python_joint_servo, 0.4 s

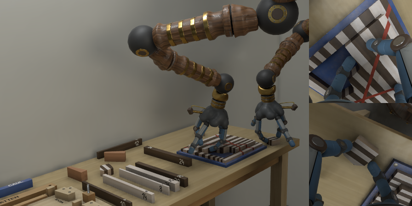R joints 38 82 -131 132 57 -78 30, 396 -177 36, 1 -20 -98, 29 94 -19, 48, tips 0 -34 179, 143 0 160, 0 34 179, -146 0 158. L joints 38 84 -129 130 44 -74 -58, 491 147 49, 26 10 -96, 93 25 28, 35, tips 0 28 179, 131 0 168, 2 -27 179, -130 0 169. Torso joints 430. Base. Camera -682 1307 590, 78 -59 -21, -61 -79 -4
right.servo_j([0.668, 1.432, -2.284, 2.296, 0.988, -1.364, 0.527])
right.gripper.move(0.048)
right.move_thumb(0.000, -0.034, 0.179)
right.move_index(0.143, 0.000, 0.160)
right.move_middle(0.000, 0.034, 0.179)
right.move_ring(-0.146, 0.000, 0.158)
left.servo_j([0.657, 1.467, -2.255, 2.261, 0.763, -1.300, -1.021])
left.gripper.move(0.035)
left.move_thumb(0.000, 0.028, 0.179)
left.move_index(0.131, 0.000, 0.168)
left.move_middle(0.002, -0.027, 0.179)
left.move_ring(-0.130, 0.000, 0.169)
torso.move(0.430)
base.move(0.000, 0.000, 0.000)

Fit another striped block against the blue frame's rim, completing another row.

right.servo_j([0.667, 1.433, -2.283, 2.296, 0.989, -1.364, 0.527])
right.gripper.move(0.032)
right.move_thumb(0.000, -0.026, 0.179)
right.move_index(0.146, 0.000, 0.158)
right.move_middle(0.000, 0.024, 0.179)
left.servo_j([0.662, 1.487, -2.236, 2.285, 0.785, -1.310, -1.021])
left.gripper.move(0.054)
left.move_thumb(0.000, 0.036, 0.179)
left.move_index(0.141, 0.000, 0.161)
left.move_middle(0.000, -0.037, 0.179)
left.move_ring(-0.140, 0.000, 0.162)
